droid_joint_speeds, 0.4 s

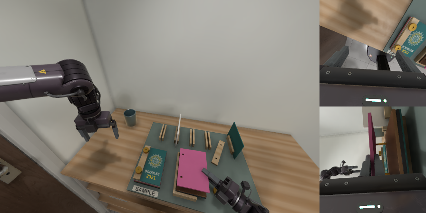R joints 40 81 -123 115 67 22 -35, 360 -237 108, 81 59 0, -1 1 -100, 7. L joints 133 37 -126 104 -74 30 151, 481 198 264, 0 0 -100, 0 -100 0, 110. Torso joints 831. Base. Camera 142 -11 659, 80 -9 -60, -11 -99 0

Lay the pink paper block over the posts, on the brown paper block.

[-0.01, -0.01, 0.00, -0.02, -0.02, -0.02, -0.03, 1.00, 0.00, 0.00, 0.00, 0.00, 0.00, 0.00, 0.00, 0.00, 0.000, 0.000, 0.000, 0.000]
